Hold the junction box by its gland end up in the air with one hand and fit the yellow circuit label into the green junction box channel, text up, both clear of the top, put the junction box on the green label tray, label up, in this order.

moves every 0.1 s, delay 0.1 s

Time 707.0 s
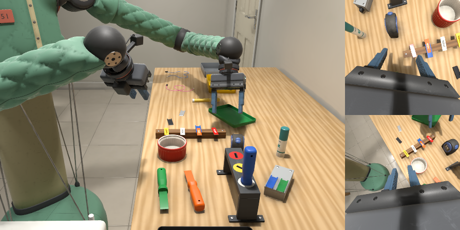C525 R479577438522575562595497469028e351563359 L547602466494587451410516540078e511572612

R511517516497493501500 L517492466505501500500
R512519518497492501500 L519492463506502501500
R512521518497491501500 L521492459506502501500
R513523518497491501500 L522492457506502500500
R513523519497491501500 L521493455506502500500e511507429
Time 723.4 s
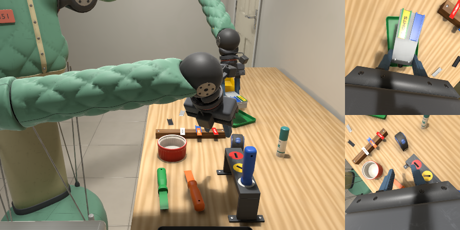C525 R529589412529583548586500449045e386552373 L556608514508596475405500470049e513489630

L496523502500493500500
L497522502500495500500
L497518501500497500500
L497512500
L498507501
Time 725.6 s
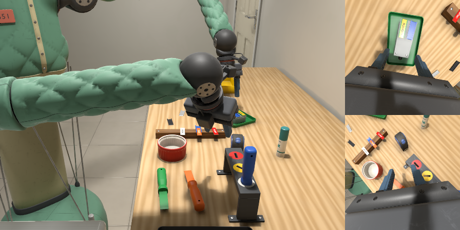C525 R529589412529583548586500449045e386552373 L554602516510597476407500462068e511478630

L497459504
L497469504
L498477503
L499485502
hold
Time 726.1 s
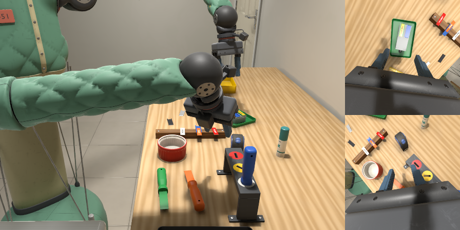C525 R529589412529583548586500449045e386552374 L554585517510597476407500462068e505465631

hold
hold
hold
hold
hold
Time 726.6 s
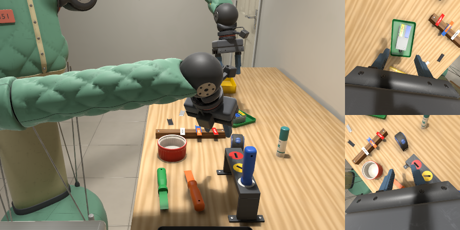C525 R529589412529583548586500449045e386552374 L554585517509597476407500462068e505465631

hold
hold
hold
hold
hold
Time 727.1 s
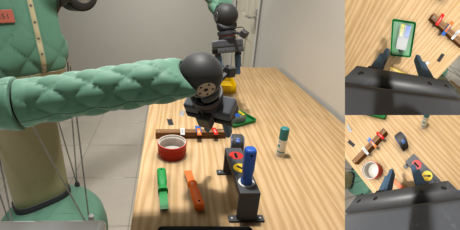C525 R529589412529583548586500449045e386552374 L554585517509597476407500462068e505465631

done
